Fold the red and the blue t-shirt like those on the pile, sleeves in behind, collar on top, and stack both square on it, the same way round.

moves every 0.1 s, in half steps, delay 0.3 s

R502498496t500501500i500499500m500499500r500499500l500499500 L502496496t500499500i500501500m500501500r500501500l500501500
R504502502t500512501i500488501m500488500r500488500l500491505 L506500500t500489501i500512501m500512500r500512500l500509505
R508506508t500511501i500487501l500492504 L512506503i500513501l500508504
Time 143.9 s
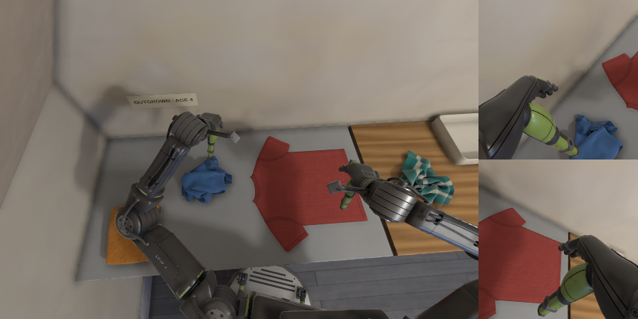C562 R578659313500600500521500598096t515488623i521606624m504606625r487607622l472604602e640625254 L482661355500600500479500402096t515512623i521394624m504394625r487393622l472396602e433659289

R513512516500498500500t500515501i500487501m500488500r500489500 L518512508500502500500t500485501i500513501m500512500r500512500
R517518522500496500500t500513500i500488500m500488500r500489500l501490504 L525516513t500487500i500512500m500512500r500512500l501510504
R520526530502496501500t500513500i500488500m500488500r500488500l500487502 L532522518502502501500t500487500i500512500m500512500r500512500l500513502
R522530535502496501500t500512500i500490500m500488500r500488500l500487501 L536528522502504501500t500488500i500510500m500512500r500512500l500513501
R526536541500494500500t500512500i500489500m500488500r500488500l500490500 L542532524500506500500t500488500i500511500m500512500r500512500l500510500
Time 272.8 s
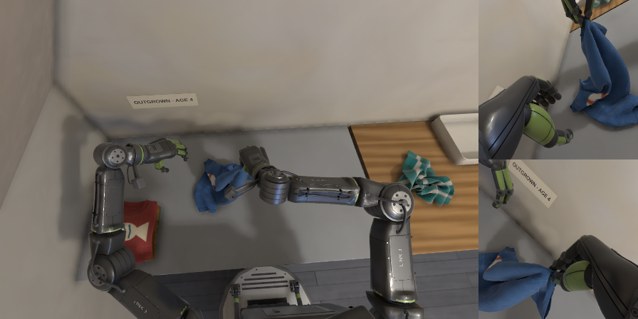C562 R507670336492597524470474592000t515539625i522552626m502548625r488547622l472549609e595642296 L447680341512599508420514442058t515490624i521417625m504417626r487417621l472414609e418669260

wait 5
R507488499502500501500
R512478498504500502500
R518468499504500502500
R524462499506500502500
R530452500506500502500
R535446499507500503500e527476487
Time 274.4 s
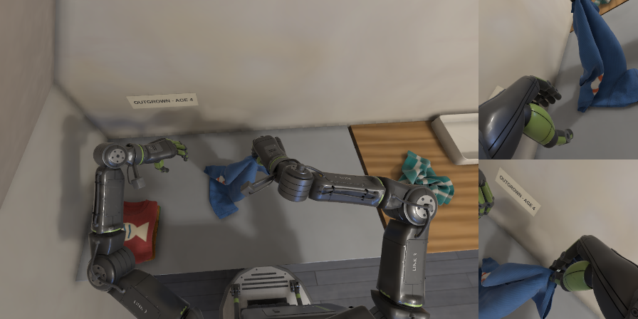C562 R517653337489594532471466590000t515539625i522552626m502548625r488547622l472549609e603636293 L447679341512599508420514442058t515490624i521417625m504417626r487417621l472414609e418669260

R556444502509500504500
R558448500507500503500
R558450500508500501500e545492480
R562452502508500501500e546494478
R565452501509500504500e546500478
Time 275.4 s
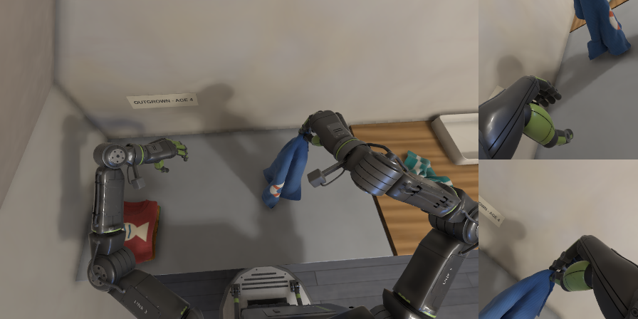C562 R546627339485587546472451583000t515539625i522552626m502548625r488547622l472549609e627633283 L447679341512599508420514442058t515490624i521417625m504417626r487417621l472414609e418669260

R563470500506500502500
R554476501506500502500
R545482501506500502500
R537486500
R526490500502500501500
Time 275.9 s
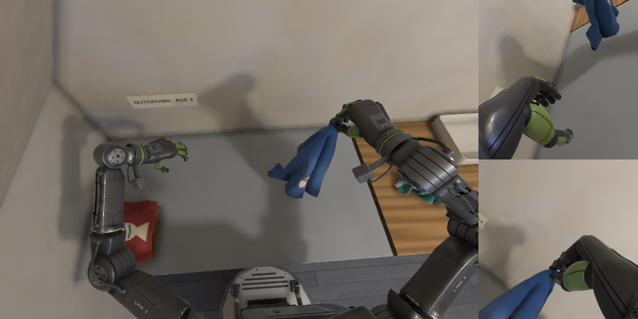C562 R564618340482584552474445579000t515539625i522552626m502548625r488547622l472549609e638636278 L447679341512599508420514442058t515490624i521417625m504417626r487417621l472414609e418669260

R513494499502500501500
R505496498
R503498497
hold
hold
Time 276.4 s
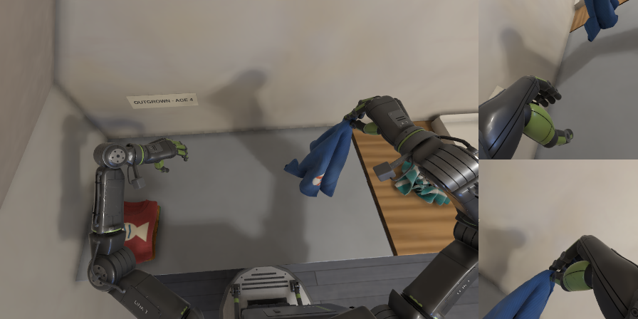C562 R572615340481582554474443578000t515539625i522552626m502548625r488547622l472549609e643638276 L447679341512599508420514442058t515490624i521417625m504417626r487417621l472414609e418669260

hold
hold
hold
hold
hold
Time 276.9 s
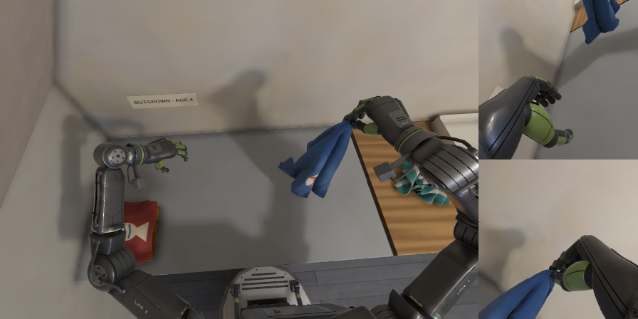C562 R572615340481582554474442578000t515539625i522552626m502548625r488547622l472549609e643638275 L447679341512599508420514442058t515490624i521417625m504417626r487417621l472414609e418669260

hold
hold
hold
hold
hold
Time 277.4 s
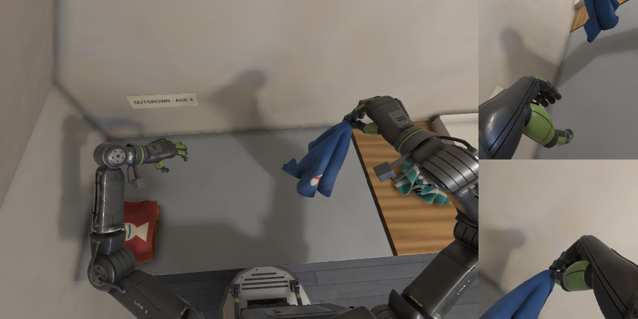C562 R572615340481582554474442578000t515539625i522552626m502548625r488547622l472549609e643638275 L447679341512599508420514442058t515490624i521417625m504417626r487417621l472414609e418669260

hold
hold
hold
hold
hold
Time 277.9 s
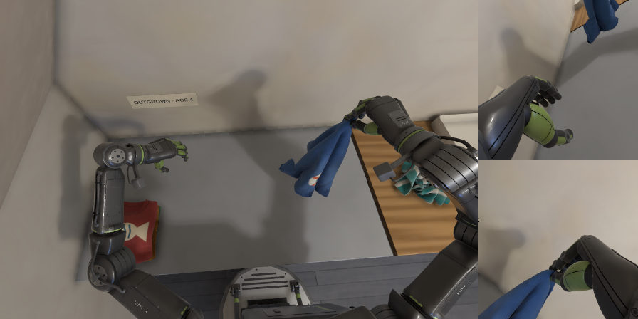C562 R572615340481582554474442578000t515539625i522552626m502548625r488547622l472549609e643638275 L447679341512599508420514442058t515490624i521417625m504417626r487417621l472414609e418669260

hold
hold
hold
hold
hold
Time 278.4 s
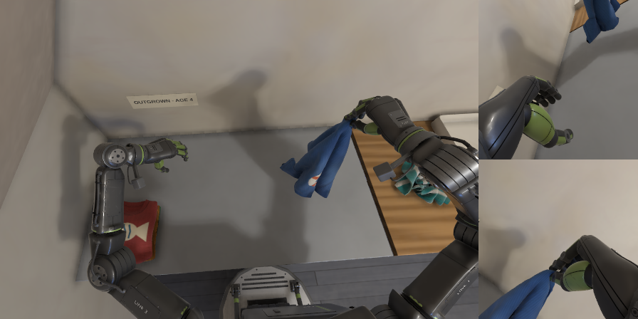C562 R572615340481582554474442578000t515539625i522552626m502548625r488547622l472549609e643638275 L447679341512599508420514442058t515490624i521417625m504417626r487417621l472414609e418669260

hold
hold
hold
hold
hold
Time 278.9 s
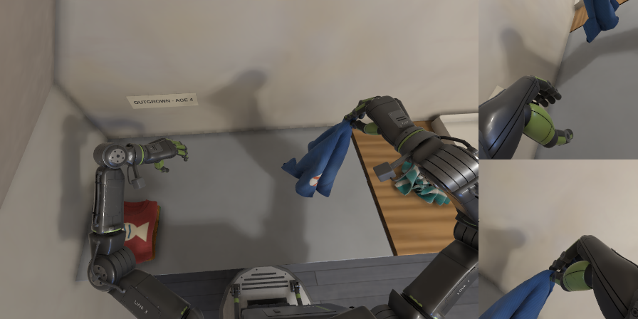C562 R572615340481582554474442578000t515539625i522552626m502548625r488547622l472549609e643638275 L447679341512599508420514442058t515490624i521417625m504417626r487417621l472414609e418669260

hold
hold
hold
hold
hold
hold
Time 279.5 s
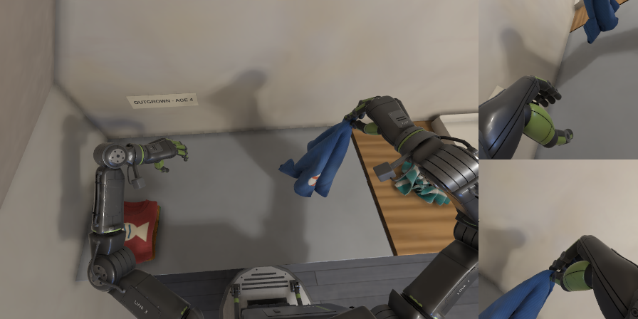C562 R572615340481582554474442578000t515539625i522552626m502548625r488547622l472549609e643638275 L447679341512599508420514442058t515490624i521417625m504417626r487417621l472414609e418669260

hold
hold
hold
hold
hold
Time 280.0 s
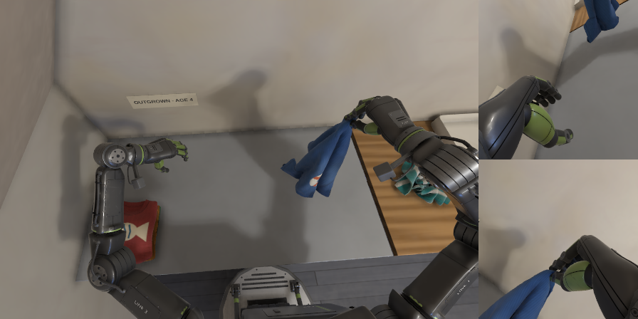C562 R572615340481582554474442578000t515539625i522552626m502548625r488547622l472549609e643638275 L447679341512599508420514442058t515490624i521417625m504417626r487417621l472414609e418669260

hold
hold
hold
hold
hold
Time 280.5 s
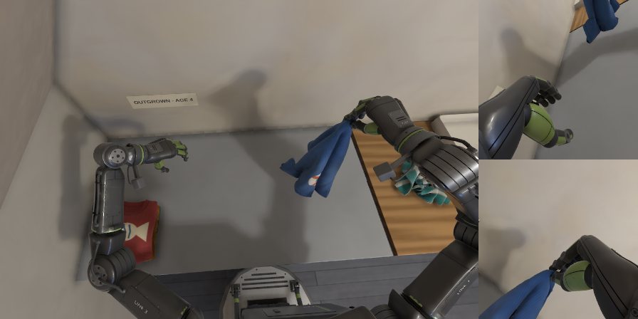C562 R572615340481582554474442578000t515539625i522552626m502548625r488547622l472549609e643638275 L447679341512599508420514442058t515490624i521417625m504417626r487417621l472414609e418669260

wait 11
R506502502500502500500
R510506506498506499500
R515512511498508499500e504498495
R516514513498510499500
R518518514496512498500
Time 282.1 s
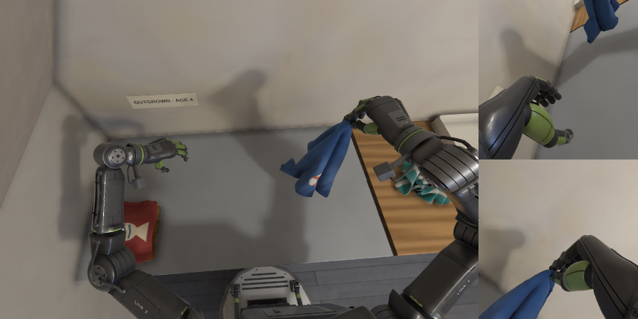C562 R572615341482582555474442578000t515539625i522552626m502548625r488547622l472549609e643638276 L447679341512599508420514442058t515490624i521417625m504417626r487417621l472414609e418669260

R517522516494514500500
R516524518494516500500
R515528517494518498500
R510532513494520498500
R506534507494520498500
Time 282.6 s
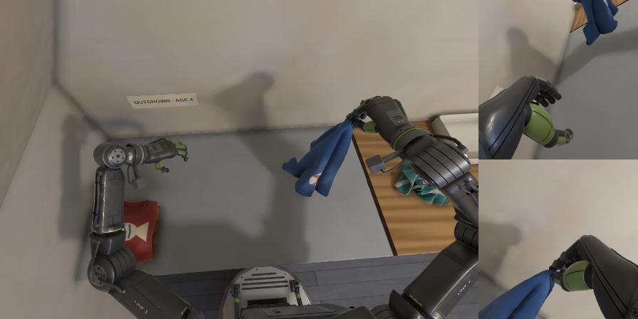C562 R576620345488584553482446582000t515540625i522552626m502548625r488547622l472549609e643638275 L447679341512599508420514442058t515490624i521417625m504417626r487417621l472414609e418669260

R496536500494516500500
R483540495494510500500
R469542491494508500500
R457544489494508500500
R447546487494508500500e466492520
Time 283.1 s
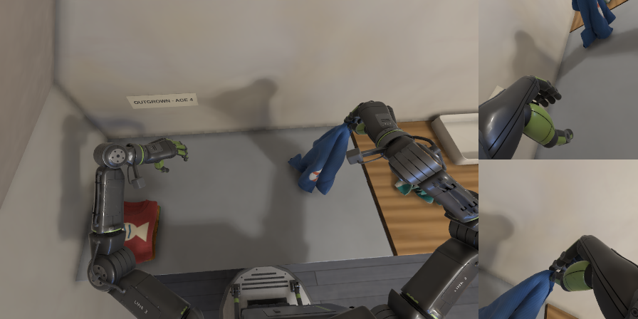C562 R578629348498587549496451587000t515540625i522552626m502548625r488547622l472549609e641639278 L447680341512599508420514442058t515490624i521417625m504417626r487417621l472414609e418669260

R442546484494510500500e458490522
R440544482494510500500e452492526
R442546482493508501500e452496526
R448546485495506502500
R454546485496504500500
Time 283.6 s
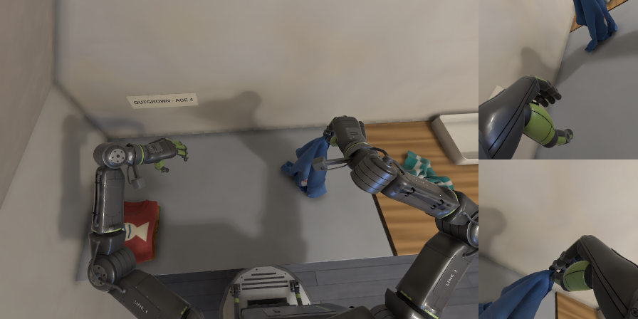C562 R566642345502590544503456590000t515540625i522552626m502548625r488547622l472549609e633638283 L447680341512599508420514442058t515490624i521417625m504417626r487417621l472414609e418669260

R457546484494502500500
R458546482493502501500
R458546482493502501500
R458548482
R460548481496500500500e461508516
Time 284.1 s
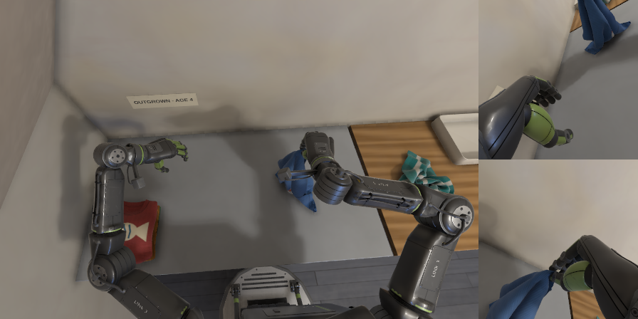C562 R551655341504592539507461592000t515540625i522552626m502548625r488547622l472549609e622638289 L447680341512599508420514442058t515490624i521417625m504417626r487417621l472414609e418669260

R462544482495502502500
R477524488
R493508495498500499500
R503498497
hold
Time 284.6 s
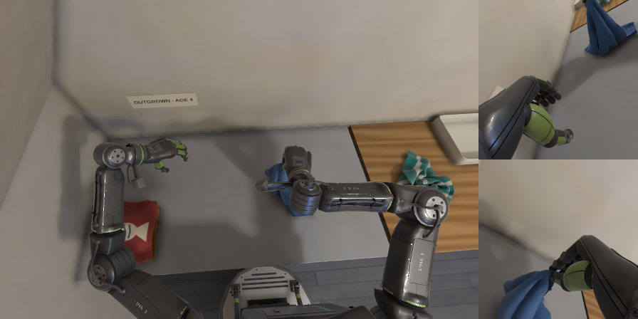C562 R540668337503594534509466594000t515540625i522552626m502548625r488547622l472549609e612641294 L447679341512599508420514442058t515490624i521417625m504417626r487417621l472414609e418668260

hold
hold
hold
hold
hold
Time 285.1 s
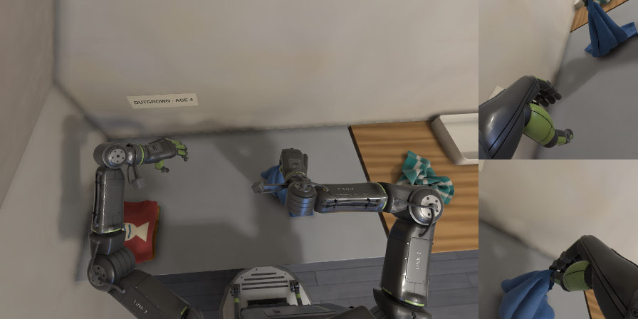C562 R539669337504594533509467594000t515540625i522552626m502548625r488547622l472549609e611641294 L447679341512599508420514442058t515490624i521417625m504417626r487417621l472414609e418669260

R484518491499500502500
R466538484497502503500
R456548480495502502500
R456546480493502501500
R458546480493502501500
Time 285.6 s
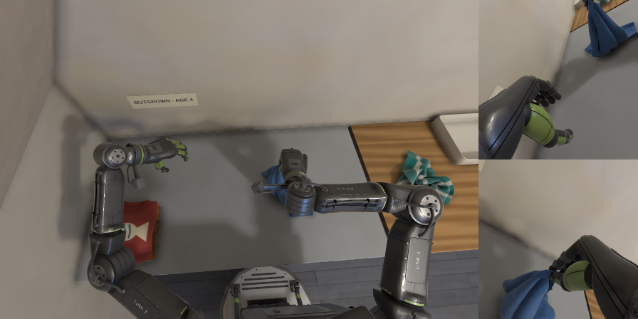C562 R537671336503594533509467594000t515540625i522552626m502548625r488547622l472549609e610642295 L447679341512599508420514442058t515490624i521417625m504417626r487417621l472414609e418669260

R460546481495500502500e455518509
R458546480495500502500e456518508
R458546480493498501500e454520507
R458548480494498500500e455520505
R458546480493498501500e453524504
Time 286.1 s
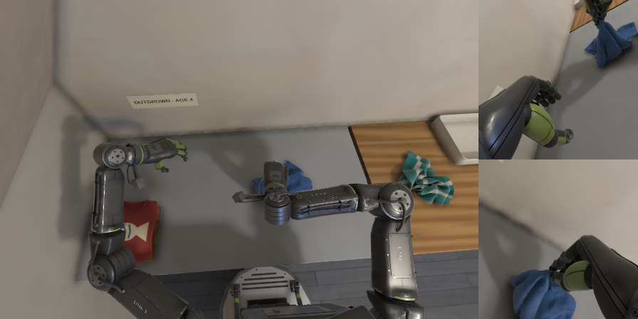C562 R525684331503596527511473596000t515540625i522552626m502548625r488547622l472549609e598647298 L446680341512599508420514442058t515490624i521417625m504417626r487417621l472414609e418668260

R457546478493498501500
R459544479493498501500
R460542481493498501500
R462540482493498501500
R464538483493498501500
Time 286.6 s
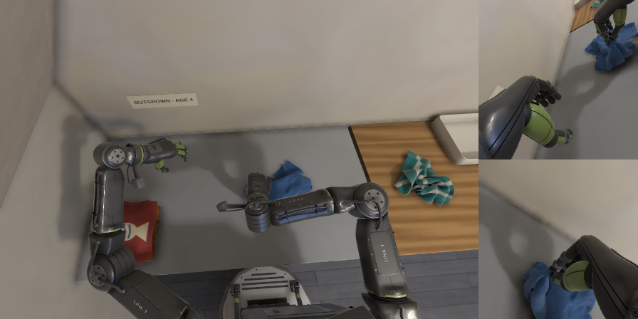C562 R514696327502598522510478597000t515540625i522552626m502548625r488547622l472549609e586653300 L446680341512599508420514442058t515490624i521417625m504417626r487417621l472414609e418668260

R468534482495498502500
R471530486496498500500
R473528487496496500500
R475524487495494502500
R479522489495496502500
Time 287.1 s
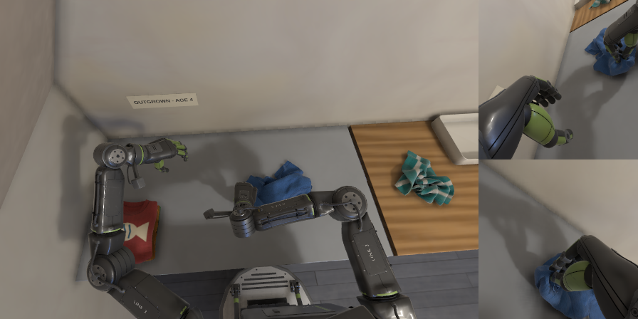C562 R502709322501599515508485599000t515540625i522552626m502548625r488547622l472549609e576660300 L446680341512599508420514442058t515490624i521417625m504417626r487417621l472414609e418668260

R482518490496496500500e483504495
R486514492e481502494
R490510494497498501500
R492508494497498501500
R495502496
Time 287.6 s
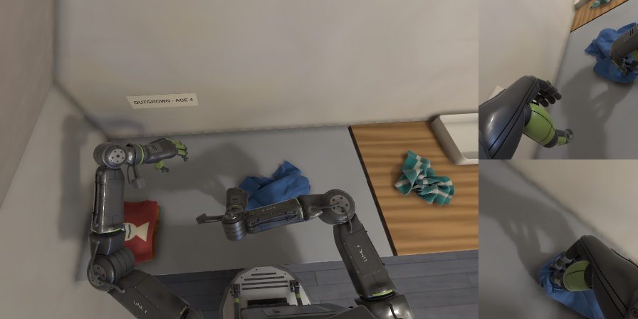C562 R495716319500599510504490599000t515540625i522552626m502548625r488547622l472549609e570664299 L447680341512599508420514442058t515490624i521417625m504417626r487417621l472414609e418668260

hold
hold
R503498499
hold
hold
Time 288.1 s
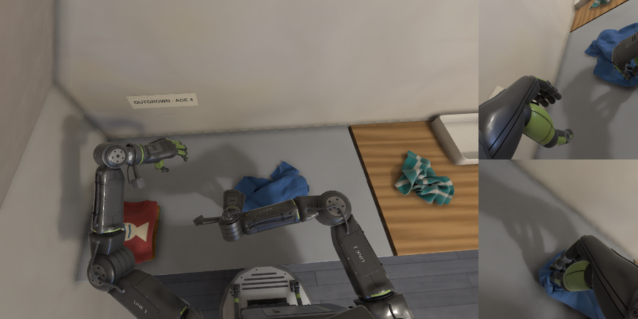C562 R493718318500600509503491600000t515540625i522552626m502548625r488547622l472549609e568665298 L447679341512599508420514442058t515490624i521417625m504417626r487417621l472414609e418669260

R503498499500498500500t504532484i497481491m503494496r499503500l500502500
R501496498t502512494i499499499m502505499r499509501l498510501
R501496498500498500500t501488499i499516501m500520501r499521501l499521501
R501496498498496499500t500479500i499516499m500525502r500523500l500522500
R501496498498496499500t500474501i499520498m500521500r501518500
Rt500485500i500512498m501510499r501509499l501508499
R501496498500498500500t500495500i500506500r501504500l501505499
R501496498498496499500t500501500
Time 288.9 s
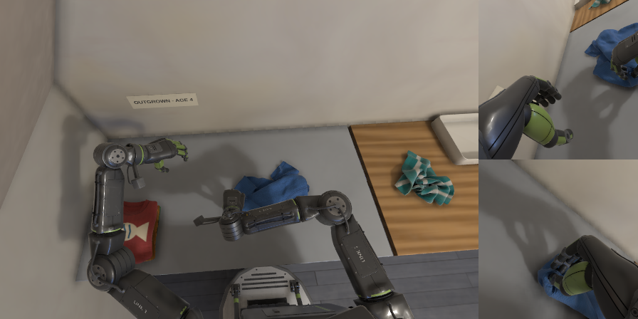C562 R493718318500600508501492600016t515533624i521563627m503565626r487565622l471567610e569665298 L447680341512599508420514442058t515490624i521417625m504417626r487417621l472414609e418669260

R501496498i500499500m500499500r500501500
Ri500499500
hold
hold
R502488496499496502500 L507500499
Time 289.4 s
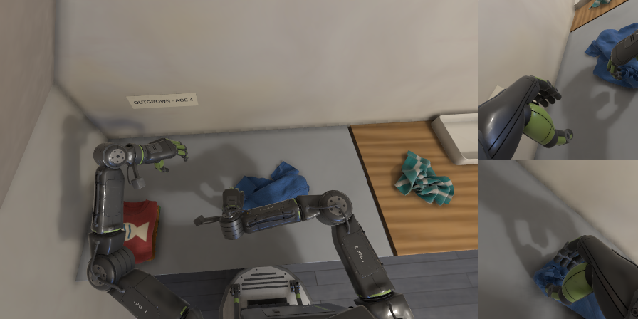C562 R493718318500600507498493600041t515519624i521575626m504575625r488574622l472576609e569665298 L447680341512599508420514442058t515490624i521417625m504417626r487417621l472414609e418669260

R502474494499492502500 L515502500499502502500
R505460493498488499500 L523504503498504504500
R506450492498482499500 L528504505498504504500
R506448490497478501500 L534506506498504504500
R509450484496474500500 L536508506498504504500
R512456481496472500500e533472503 L538510507498506504500
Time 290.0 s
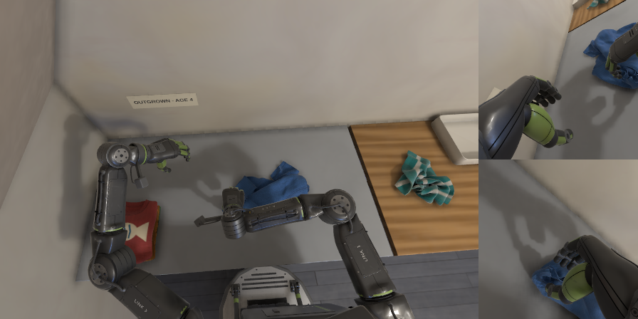C562 R492714317500600506494494600040t515520624i521574626m504574625r488574622l472576609e571663299 L448680342511599508419513443058t515490624i521417625m504417626r487417621l472414609e419669261

R516462478498470499500e534468501 L538510507499506502500
R523466475498468499500e542474502 L536510506499506502500
R529470473498468499500 L536510506499506502500
R536472472498470499500 L536508506499508502500
R540472471498470499500 L534508508499508502500
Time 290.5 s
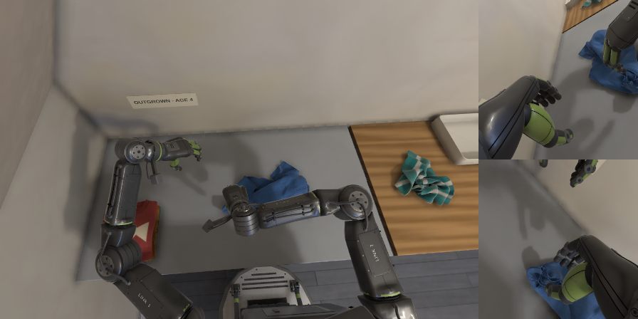C562 R494702314499600503472497596039t515520624i521574626m504574625r488574622l472576609e579656299 L457683344508600506416510447058t515490624i521417625m504417626r487417621l472414609e422669265

R548474468498470499500 L532508507499506502500
R551478465498468499500 L532508507499506502500
R557482463498468499500 L530506506499506502500
R561484463496470498500 L527506507499506502500
R566486461496472498500 L527504507499506502500e514496512
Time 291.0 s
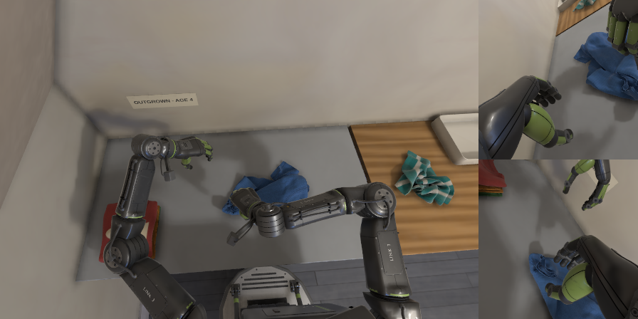C562 R504694306499600502443498582039t515520624i521574626m504574625r488574622l472576609e594654300 L467687346507600504412508453058t515490624i521417625m504417626r487417621l472414609e426670270

R566488461498472499500 L524504506499506502500e512492512
R560492464498474499500 L520502504499506502500e511496509
R552496470498480499500 L516502502e511500511
R538498477498486499500 L512502503500504500500
R527498483498490499500 L508502501
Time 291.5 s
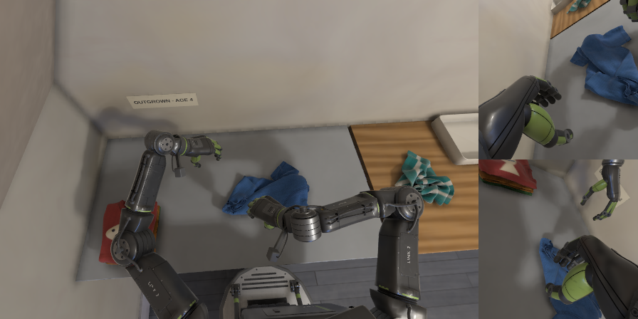C562 R521690296499600501422499563039t515520624i521574626m504574625r488574622l472576609e613656298 L474689349505600503410506458058t515490624i521417625m504417626r487417621l472414609e429669274

R515496491500494500500
R509498495500498500500
R503498497
hold
L503498497t500493500i500506500m500506500r500506500l500507500
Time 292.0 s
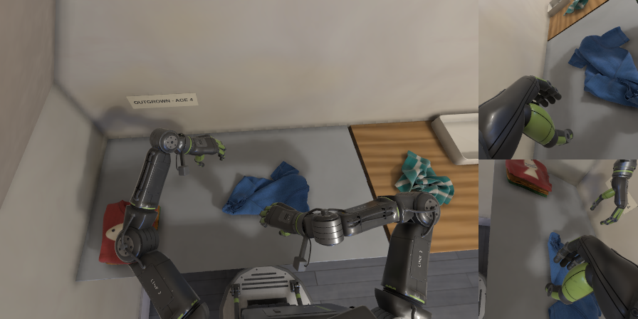C562 R530690290499600500415499552039t515520624i521574626m504574625r488574622l472576609e623658296 L476690349505600502408505460058t515490624i521417625m504417626r487417621l472414609e431670275

L512500496499498502500t500488500i500512500m500512500r500512500l500512500
L523502492498494504500t500496500i500501500m500501500r500506500l500506500
R502498496500498500500 L539508490498492506500t501486498i500506499m500503499r500505500l500504500
R502498494 L548512488497490507500t500497500i500504500m500504500r500503500l500503500
R501500492500498500500 L560518486494488508500i500505500m500505500
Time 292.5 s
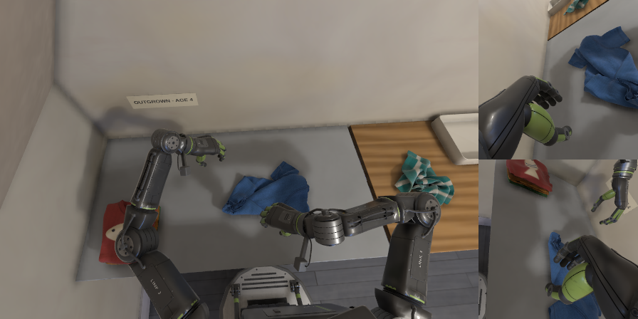C562 R530690290500600500415500552039t515520624i521574626m504574625r488574622l472576609e624658296 L478690349504600502409505459043t515482624i521425626m504425626r487424622l472423609e431670275

R501502492 L564520486494486510500t500501501i500503500m500504500
R501502492500498500500 L564524486494484510500t501489498i500506499m500502499
R503500493 L562526487496484509500t500501500i500501500m500501500
R502500490500498500500 L562528487494484508500t500502500m500501500e520494515
R502502490500498500500 L562530487494484510500
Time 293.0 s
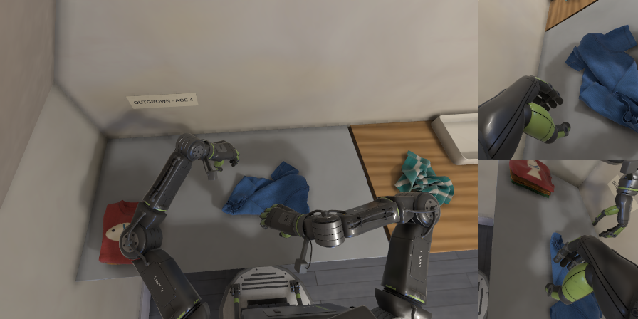C562 R530690289500600500414500551039t515520624i521574626m504574625r488574622l472576609e623658296 L491695346496600497414495449034t515477624i521429625m504428625r487428622l472427609e433670277

R502502490500496500500 L561530489494484510500
R502504490 L558532490491484511500
R502504490500498500500 L552532489491484511500
R502504490 L545530491491486511500
R501502492500498500500 L533524494492488510500
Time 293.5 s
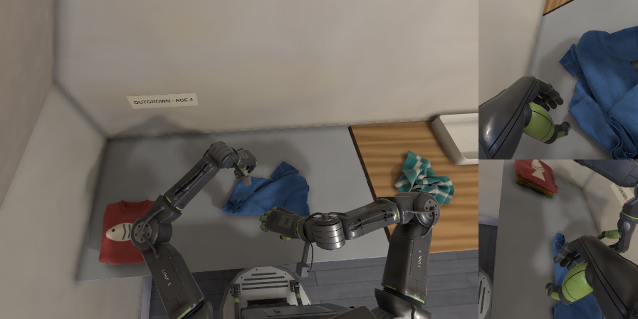C562 R530691287500600499413500549039t515520624i521574626m504574625r488574622l472576609e623659296 L506703343489599491422486439033t515477624i521430625m504429625r487428622l472427609e440669282

R500502494 L521516496495492507500
L510508496
hold
L501498498
hold
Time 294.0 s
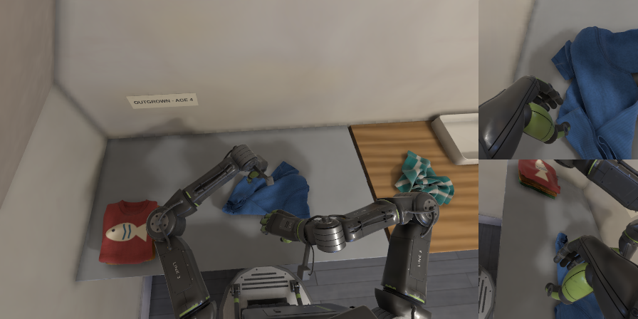C562 R530692285500600499412500548039t515520624i521574626m504574625r488574622l472576609e623659296 L516711341481596482432474431033t515477624i521430625m504429625r487428622l472427609e449669288

hold
hold
L498498499
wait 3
L499504497501498498500t500504500i500496500m500496500r500497500l500496500
L498512495503498497500
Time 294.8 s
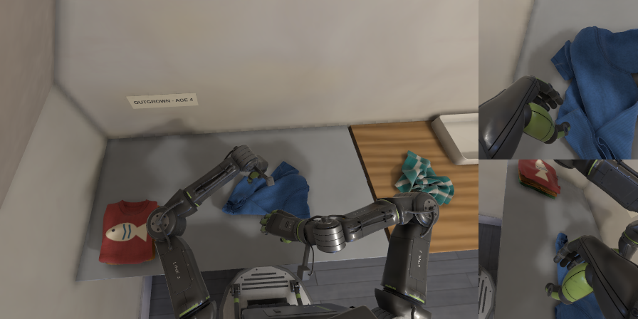C562 R530692285500600499412500548039t515520624i521574626m504574625r488574622l472576609e623660296 L516711341481597482432474431033t515477624i521430625m504429625r487428622l472427609e449670288

L498522495505500493500m500497500r500497500
L498528495508500492500
L496532494508498492500
L495532491508498492500
L495532491508500492500
L497530492508500492500e481516488
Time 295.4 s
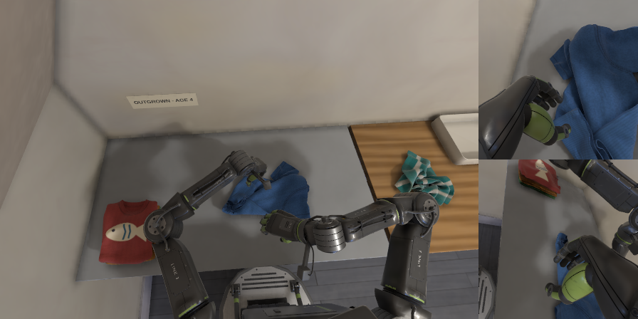C562 R530692285500600499412500548039t515520624i521574626m504574625r488574622l472576609e623660296 L516715340486598485432479430040t515481624i521426625m504425625r487425622l472423609e446673286

Re501496498 L496524494507500494500
L497516497
L499506497501500498500
hold
hold
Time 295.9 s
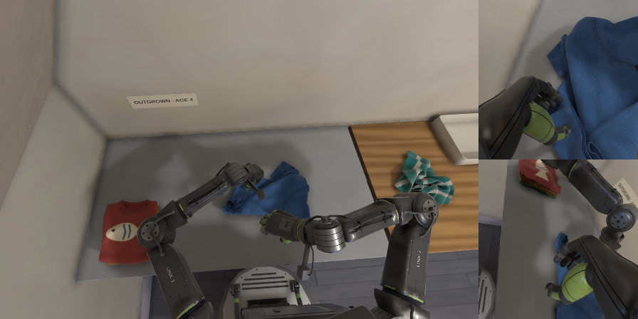C562 R530692285500600499412500548039t515520624i521574626m504574625r488574622l472576609e623659296 L515724339492599492431488429041t515481624i521426625m504425625r487425622l472423609e440678282

hold
L499498497505502498500t500495500i500505500m500505500r500505500l501506500
L499500497509502493500
L498502495510500491500t500495500i500505500m500505500r500505500l500506500
L498502495509500493500t500496500i500505500m500505500r500505500l500505500
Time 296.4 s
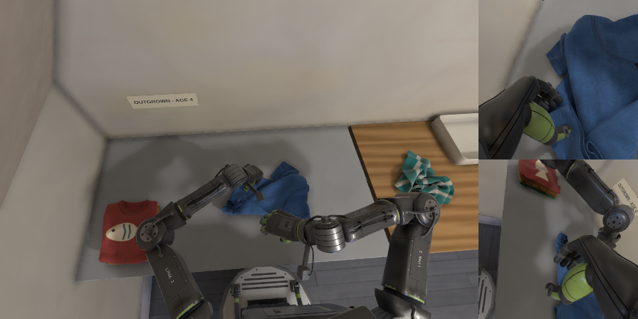C562 R530692285500600499412500548039t515520624i521574626m504574625r488574622l472576609e623659296 L515725339493599492431490429040t515481624i521426625m504426625r487425622l472423609e440679282

L499500497506500496500t500497500i500505500m500505500r500505500l500505500
Lt500497500i500505500m500505500r500505500l500505500
L501498498t500497500i500505500m500505500r500505500l500505500
Lt500496500i500505500m500505500r500505500l500505500
L500498496t500496500i500505500m500505500r500505500l500505500
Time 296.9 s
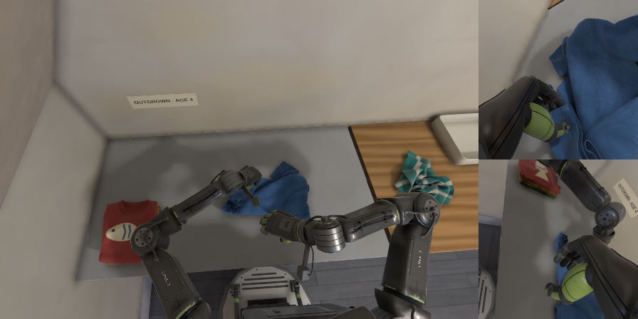C562 R530692285500600499412500548039t515520624i521574626m504574625r488574622l472576609e623659296 L514726339499600500430499429025t515474624i521434625m504434625r487434622l473432609e436681279

Lt500496500i500505500m500505500r500505500l500505500
L499498497t500496500i500505500m500505500r500505500l500505500
Lt500496500i500506500m500505500r500505500l500505500
L499498497t500496500i500506500m500505500r500505500l500505500
Lt500496500i500506500m500505500r500505500l500505500
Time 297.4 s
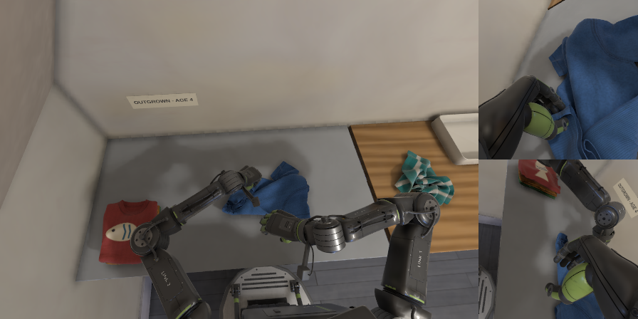C562 R530692285500600499412500548039t515520624i521574626m504574625r488574622l472576609e623659296 L514726338499600499430499429014t515470624i521441626m504441625r487440622l472439609e435681278

Lt500495500i500507499m500505500r500505500l500505500
Lt500495500i500507498m500506500r500505500l500505500
Lt500495500m500506500r500505500l501504500
Lt500493500
Lt500492499
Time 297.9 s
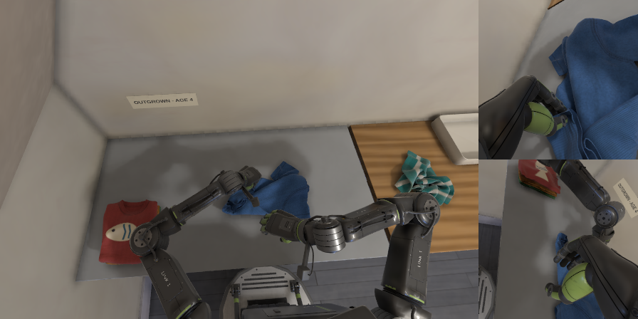C562 R530692285500600499412500548039t515520624i521574626m504574625r488574622l472576609e623659296 L514726338499600499430499429000t515464625i521449626m504449626r487449622l472448609e435681278

Lt501484495i499508497m501505497
Lt503472488i498515494m501508495
Lt505463481i497521490m501511493
hold
hold
hold
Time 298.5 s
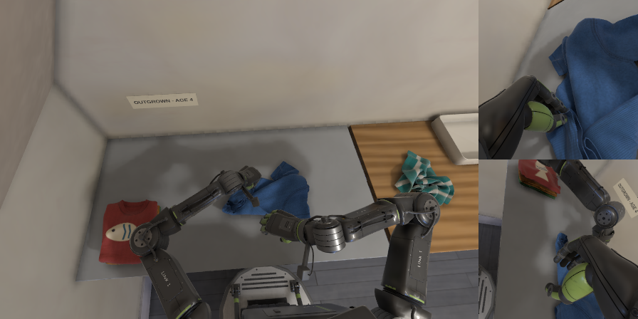C562 R530692285500600499412500548039t515520624i521574626m504574625r488574622l472576609e623659296 L514726338499600499430499429000t515463626i521450626m504452626r487453622l473451609e435681278

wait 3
L498492499
L495484502
L493474506
L492468508501500498500
L490466509
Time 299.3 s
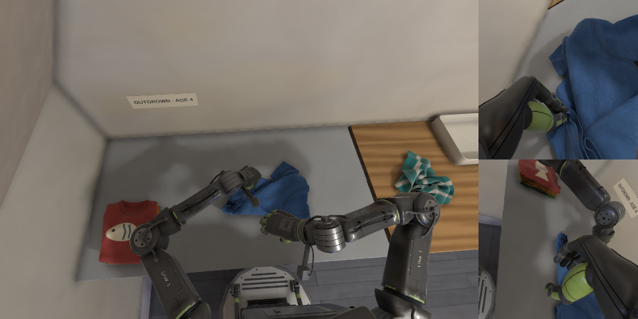C562 R530692285500600499412500548039t515520624i521574626m504574625r488574622l472576609e623659296 L514726338499600499430499429000t515462625i522450626m507451626r487453622l473451609e435681278

L488470508
L491474507
L496478505501500498500
hold
hold
